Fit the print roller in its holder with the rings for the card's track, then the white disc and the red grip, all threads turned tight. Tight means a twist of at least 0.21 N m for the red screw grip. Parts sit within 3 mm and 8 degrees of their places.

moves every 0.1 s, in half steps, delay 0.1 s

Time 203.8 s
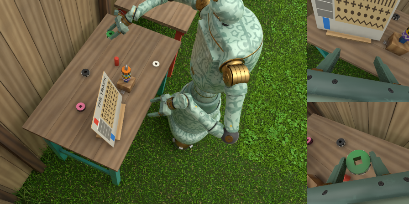C562 R457812532428564474467500594054e551775593 L521823412422562510513500599081e623802366

R588486414498460499500
R589486417498460499500
R587486416500460500500
R582486419500458500500
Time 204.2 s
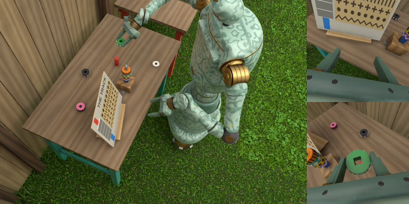C562 R477809513439564454440500580054e553773596 L521823412422562510513500599081e623802366

R576484419498458499500
R564482417499460497500
R551478418500462500500
R529476429500470500500
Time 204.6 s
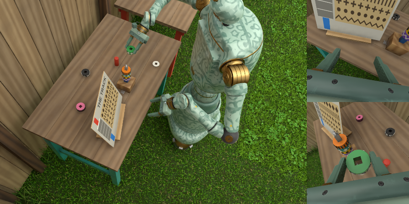C562 R491806496454564438420500559054e549774592 L521823412422562510513500599081e623802366

R509478444500480500500
R500486466500490500500
R500494487500496500500
hold
